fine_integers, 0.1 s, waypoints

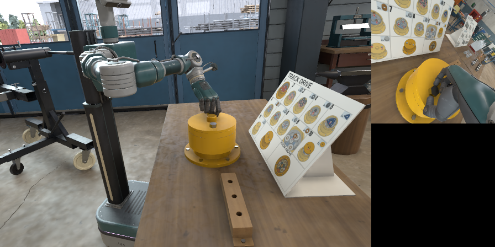R 541 -172 128, 0 -1 -100, 72 -69 0, 16, tips 19 25 107, 17 67 108, 7 43 67, -10 41 59, -22 40 54. Base. Camera 687 -963 453, -27 87 -40, 96 27 -6
54139,-17169,12794,28823,12356,-122,1570,1919,2460,10656,1737,6741,10825,669,4318,6741,-977,4082,5945,-2157,4011,5411,0,0,0

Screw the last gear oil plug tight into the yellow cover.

54130,-17127,12782,28818,12372,-134,1843,1755,2408,10659,1746,7014,10839,669,4375,7178,-979,4091,6237,-2096,3976,5711,-1,-2,-6
